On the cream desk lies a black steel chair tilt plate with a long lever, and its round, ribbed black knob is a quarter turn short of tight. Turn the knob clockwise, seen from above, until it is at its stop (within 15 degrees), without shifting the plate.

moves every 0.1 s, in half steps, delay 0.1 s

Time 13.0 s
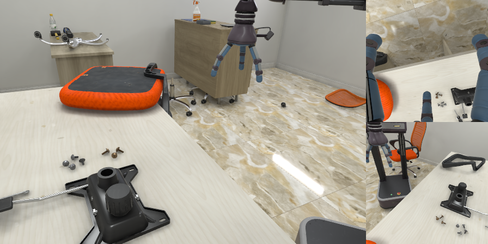C527 R546558454500600500466500406143t500418647i571541647m429541647e570496446

hold
R492500489t500506500i495497500m505497500
R476500471t500512500i490494500m510494500
R458500444t500511500i490494500m510494500
R441500423t500509499i491495499m509495499
R426500403t500506500i491495500m509495500
R416500392t500505500i490495500m510495500
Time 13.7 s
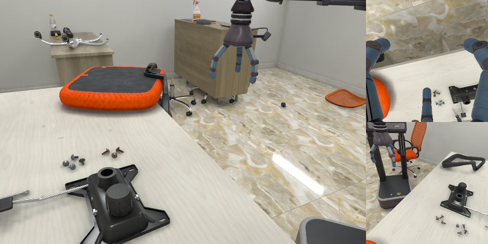C527 R540558446500600500466500406118t500433647i558533647m443533647e563496438

R411500385t500506500i490494500m510494500
R409500379t500507500i490494500m510494500
R407500378t500508500i496498500m504498500
R407500378t500508500i496498500m504498500
R407500378t500508500i497498500m503498500
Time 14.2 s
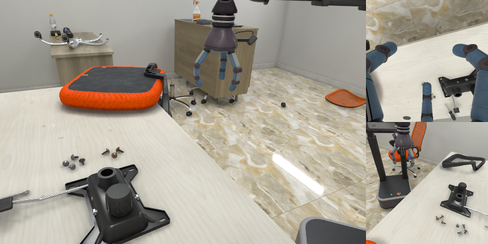C527 R524558425500600500466501406093t500442647i545526647m455526647e549496423

R407500378t500499500i495497500m505497500
R408500377t500510499i481489496m519489496
R407500378t500502500i500500499m500500499
R407500378i503502500m497502500
R407500378t500499500i509505501m491505501
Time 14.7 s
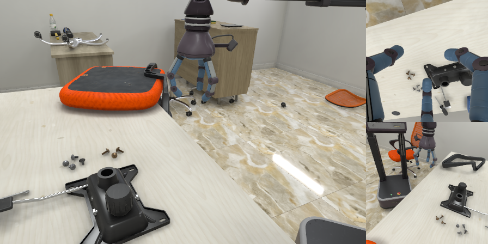C527 R504558399500600500466501406072t500451647i536521645m464521645e528496399

R408500377i504502501m496502501
R408500377
R407500378
R405500378
R408500381
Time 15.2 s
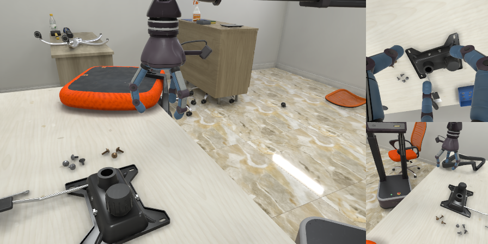C527 R488558378500600500466501406082t500451646i542524647m458524647e513496382

R414500388
R424500400
R437500414
R454500438
hold
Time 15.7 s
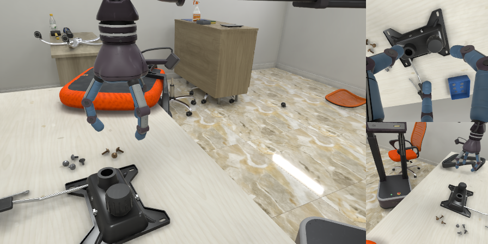C527 R471558355500600500466500406082t500451646i542524647m458524647e495496360

hold
hold
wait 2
R500504500
R500516500e500516500
R500532500e500532500
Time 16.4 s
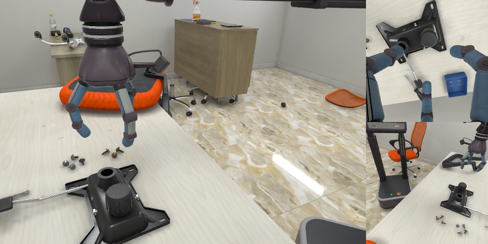C527 R469558352500600500466500406082t500451646i542524647m458524647e493496359

R500550500e500546500
R500566500e500556500
R500574500e500562500
R500574500e500562500
R500574500e500562500
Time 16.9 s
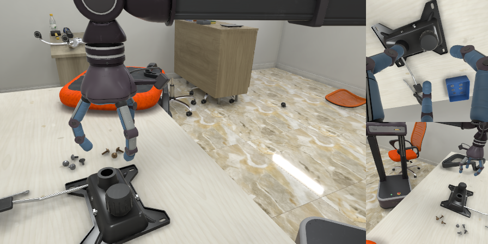C527 R469566352500600500466500406082t500451646i542524647m458524647e493505359

R500576500e500562500
R500576500e500562500
R500576500e500562500
R500570500e500562500
R500558500e499560502
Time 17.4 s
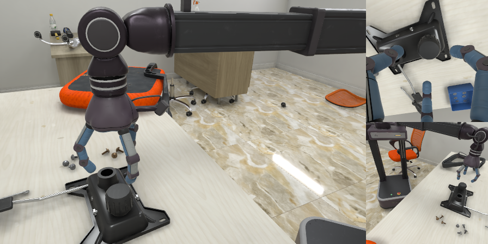C527 R469579352500600500466500406082t500451646i542524647m458524647e493517359

R499540502e499540502
hold
hold
hold
R500500500
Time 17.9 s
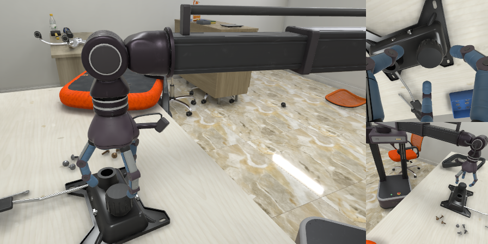C527 R469586352500600500466500406082t500451646i542524647m458524647e493525359

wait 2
R500504500
R500516500e500516500
R500532500e500534500
R500550500e500546500
R500560500e500556500
R500558500e500558500
R500544500e500544500
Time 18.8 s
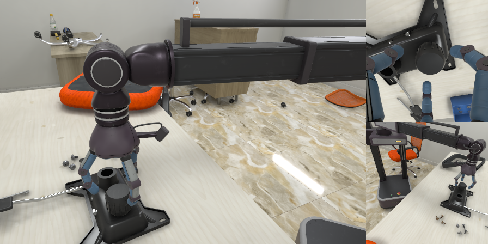C527 R469592352500600500466500406082t500451646i542524647m458524647e493531359

hold
hold
hold
hold
R500500496t500505500i496498500m504498500
R498500490
